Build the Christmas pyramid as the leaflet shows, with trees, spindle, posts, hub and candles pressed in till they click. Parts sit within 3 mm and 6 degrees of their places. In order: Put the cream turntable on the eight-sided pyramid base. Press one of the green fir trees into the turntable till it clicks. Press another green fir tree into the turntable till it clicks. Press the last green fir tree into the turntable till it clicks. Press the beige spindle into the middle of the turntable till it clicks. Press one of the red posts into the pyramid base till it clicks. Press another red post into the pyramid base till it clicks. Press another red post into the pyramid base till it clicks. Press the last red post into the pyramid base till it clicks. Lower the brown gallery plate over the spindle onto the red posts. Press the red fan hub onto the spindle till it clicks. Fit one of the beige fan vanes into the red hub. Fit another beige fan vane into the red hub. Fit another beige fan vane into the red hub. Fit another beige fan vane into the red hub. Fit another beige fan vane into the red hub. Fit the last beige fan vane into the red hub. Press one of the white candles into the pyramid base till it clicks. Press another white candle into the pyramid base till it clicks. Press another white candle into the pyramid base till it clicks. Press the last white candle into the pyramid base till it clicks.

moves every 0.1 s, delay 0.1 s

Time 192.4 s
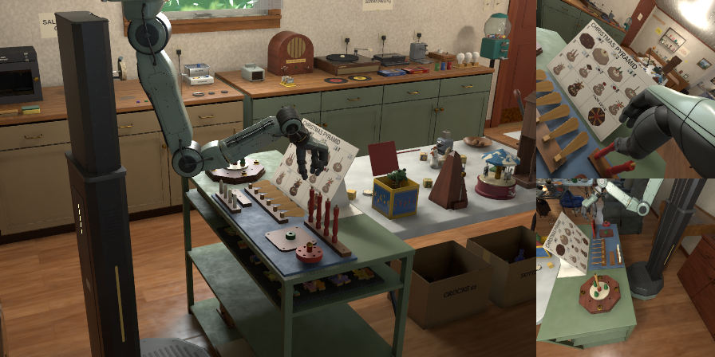C522 R540695726504600506569493572031t520531649i531581650m508581650r487549579e439670694

R502513496
R500506500
hold
hold
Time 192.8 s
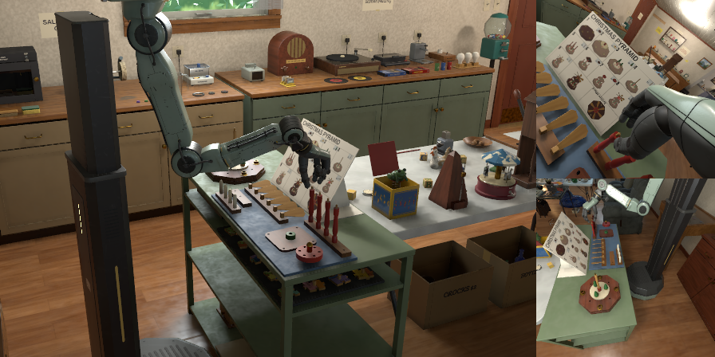C522 R541700724505600506569493572031t520531649i531581650m508581650r487549579e439670693

hold
hold
hold
R499504501499501500500
R499509500
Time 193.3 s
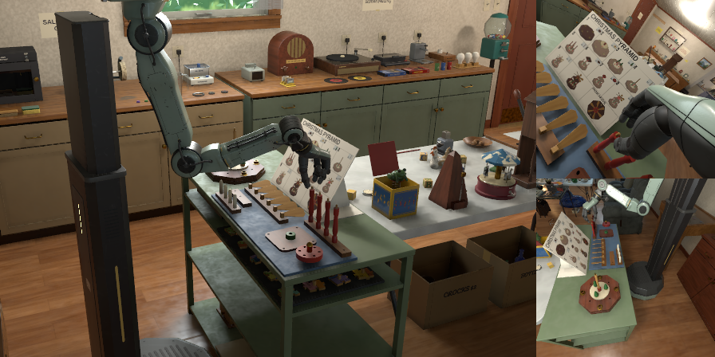C522 R541700724505600505569493572031t520531649i531581650m508581650r487549579e439670693

R499514500
R500516500t500502500i500499500m500498500
R500514500t500506500i500496500m500495500
R499511500
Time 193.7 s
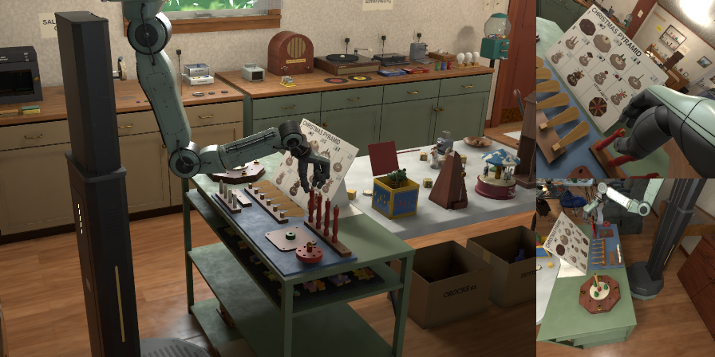C522 R541705724505600504570494572030t520531649i531581650m508581650r487549579e437670693

R499506500t499505500i500496500m500495500
Rt499505500i500496500m500495500
Rt500505500i500496500m500495500
Rt500505500i500496500m500495500
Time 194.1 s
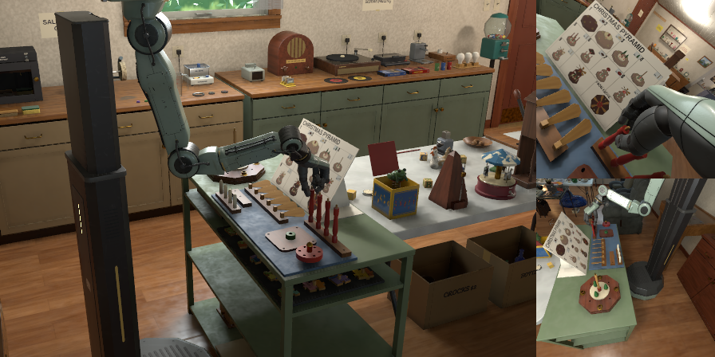C522 R541708724505600505569493572018t519538649i531576650m508575650r487549579e436671693

Rt500505500i500495500m500495500
Rt500503500i500495500m500498500
Rt500500499i500495500m500500499
Rt500505499i499499500m500497499
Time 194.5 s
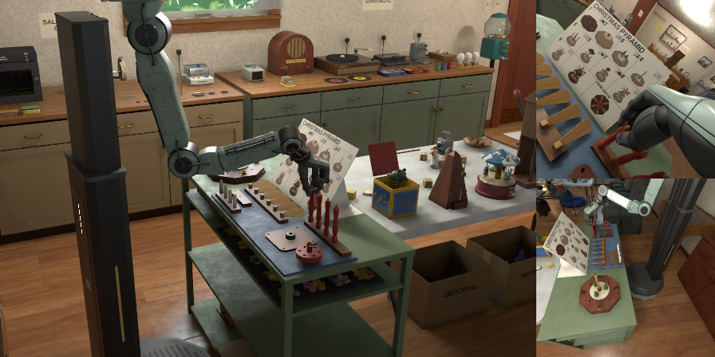C522 R541708724505600504569493572010t520542650i531571650m508571650r487549579e436671693

Rt501512497i499497499m500494498r500500498
R500499500t501516495i499496498m500492497r500500496
R500494500i499495498
R500488500i499494498m499492497r500500497
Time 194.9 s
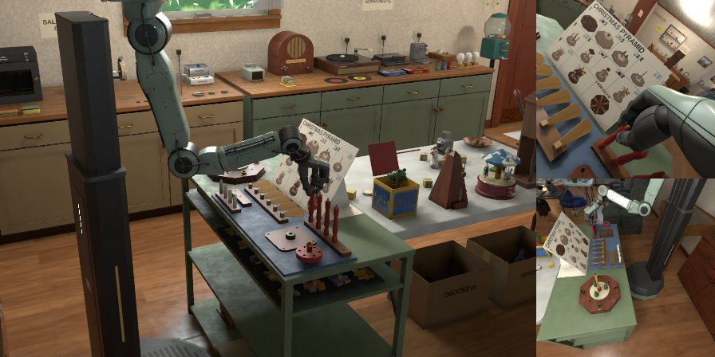C522 R541708724505600504569493572008t520543649i531570650m508570650r487549577e436671693

R500485501r500500497
R500486501r500500497
R500492500t501513496r500501497
R500497500r500501497
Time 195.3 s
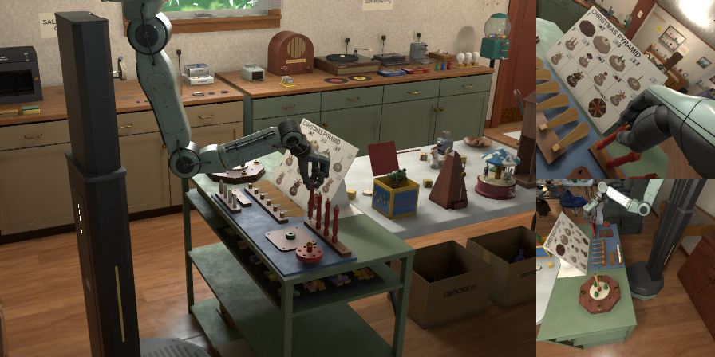C522 R541703724505600504570493572007t520544649i531570650m508570650r487549573e438670693

hold
Rr500501497
R500500501
R498498505
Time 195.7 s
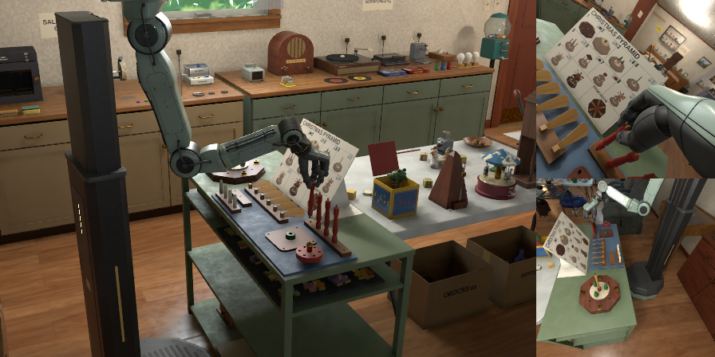C522 R541702724505600504569493572007t520544649i531570650m508570650r487550570e438670693

R495495511t500513496r500501498
R490492522
R485489534
R481487543t500514496m500491497
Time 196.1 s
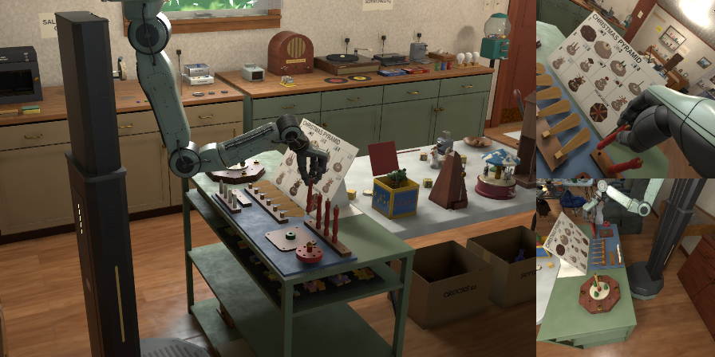C522 R538700729505600505570493572007t520544649i531569650m508570650r486551567e437671694

R480486547t501516495i498493498m500491496
R480487548500499499500t501518494i498493497m500490495
R480488548t501519494i498492497m499489495
R480488549m499490495
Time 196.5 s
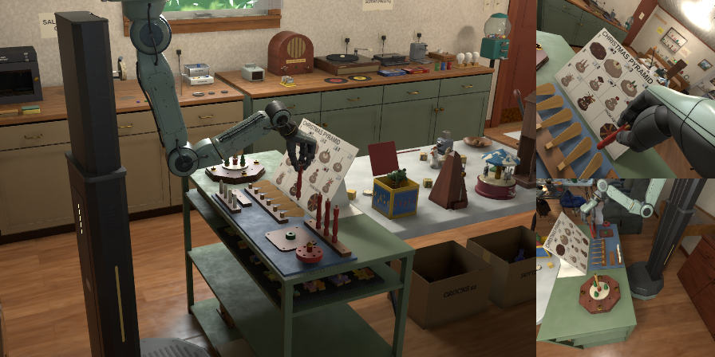C522 R530694749506600504569493572006t520544649i531569650m508570650r486551567e433671698

R480489550
R480491550
R481493550
R481496550
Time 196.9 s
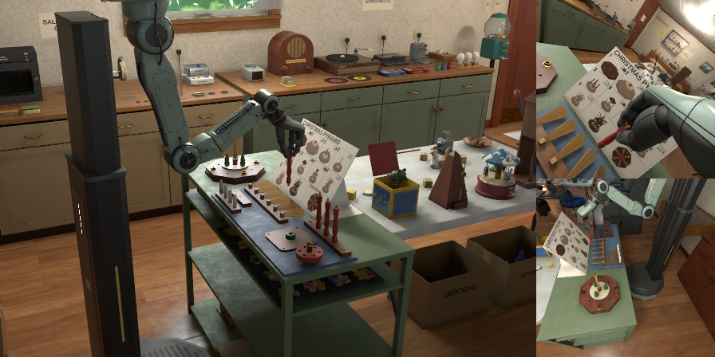C522 R520689771506600504569493572006t520544649i531569650m508570650r486551567e433671703

R480499550
R480500550501499499500
R479501550
R478503549
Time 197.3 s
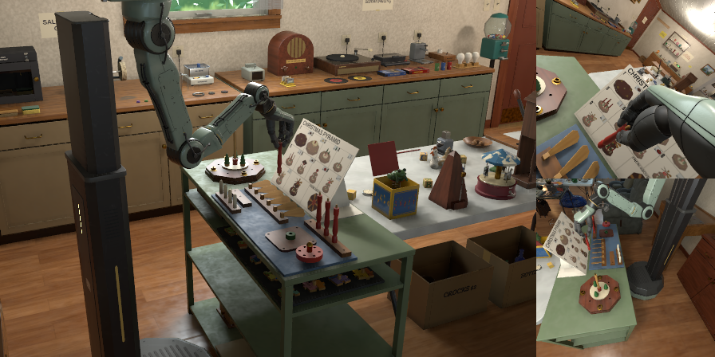C522 R511689793506600504569493572006t520544649i531569650m508570650r486551567e434669711

R478503549
R477502549501500499500
R476502548
R476502548
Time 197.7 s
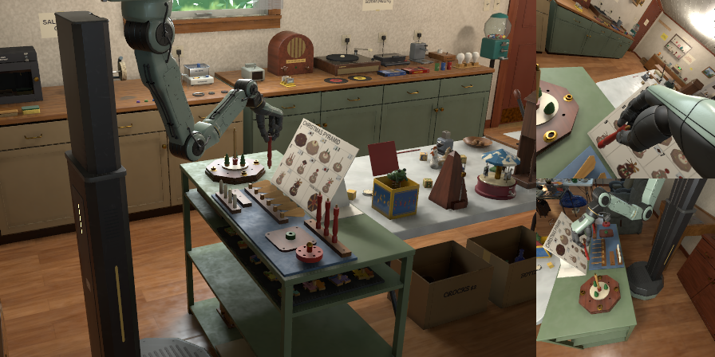C522 R502690812507600504569492572006t520544649i531569650m508570650r486551567e435667721

R477502548501500500500
R476503549
R476503548t500518493
R476504548
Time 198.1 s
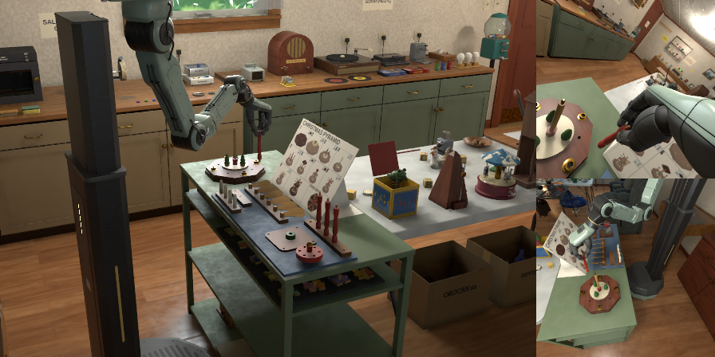C522 R490691836507600504569492572006t520544649i531569650m508570650r486551567e434662734

R476505548
R476508548
R477510546
R480515539
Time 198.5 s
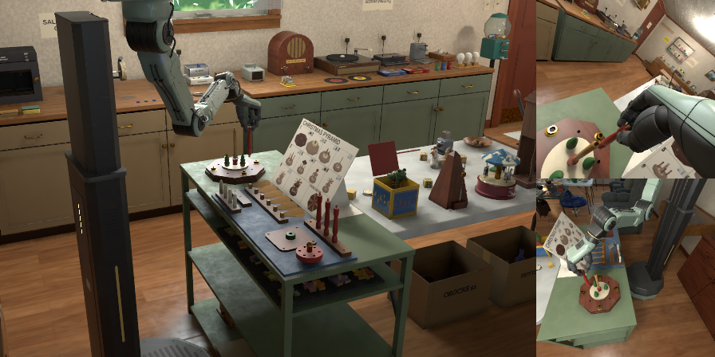C522 R479694857507600504569492572006t520544649i531569650m508570650r486551567e432654749

R485519531501500499500
R492519517
R497514506
R501508500
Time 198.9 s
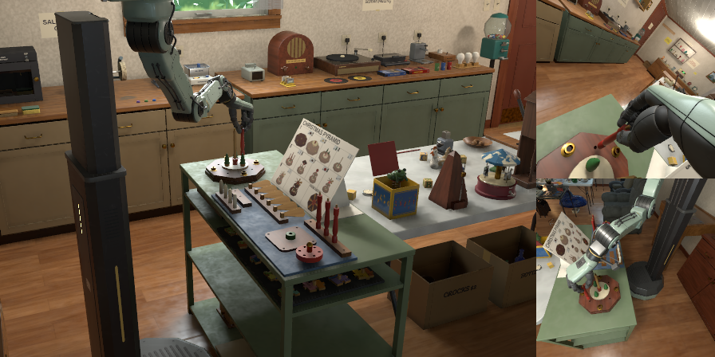C522 R472701871508600504569492572006t520544649i531569650m508570650r486551567e430646759

Rt499515495i499494498m500491496
R501500499501500500500t499513496i499495498m500492497
hold
hold
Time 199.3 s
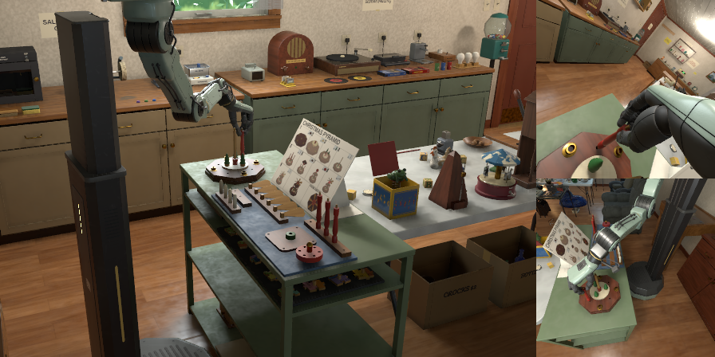C522 R472703871508600505569491572007t520544649i531569650m508570650r486551567e430646759

R501501500
R501504499
R500505499
R499506500
